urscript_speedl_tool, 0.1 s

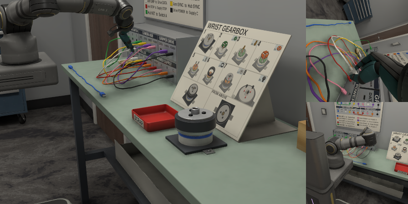R -100 285 1656, 35 91 20, -37 -6 93, 5, tips 11 27 104, 13 52 105, 5 38 52. Base. Camera 1224, -1 30 96, 100 4 0

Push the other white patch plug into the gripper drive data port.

speedl(in_tool([-0.123, -0.018, 0.082, -0.02, 0.08, -0.01]), a=5)
rq_move(255)
set_thumb([0.000, 0.030, -0.010])
set_index([0.010, -0.020, -0.010])
set_middle([0.000, 0.000, 0.000])
set_base([0.000, 0.000, 0.00])
